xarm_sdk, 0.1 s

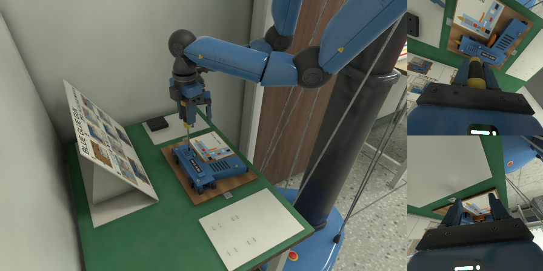R 366 -247 827, 9 49 -87, -98 18 0, 60. L 467 -96 978, 0 0 -100, -32 95 0, 30. Base. Camera 661 542 1432, -28 -73 -62, -93 37 -1
right.set_servo_cartesian([366.2, -247.1, 826.9, 179.7, 30.0, -100.6])
right.set_gripper_position(542)
left.set_servo_cartesian([467.2, -95.7, 977.6, 179.8, 0.1, -161.2])
left.set_gripper_position(271)
base.move(0.0, 0.0, 0.0)

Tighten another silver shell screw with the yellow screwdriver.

right.set_servo_cartesian([366.1, -247.1, 826.9, 179.7, 30.0, -100.6])
left.set_servo_cartesian([461.0, -88.9, 977.1, 179.8, 0.1, -133.9])
left.set_gripper_position(0)
base.move(-0.1, 0.0, 0.0)
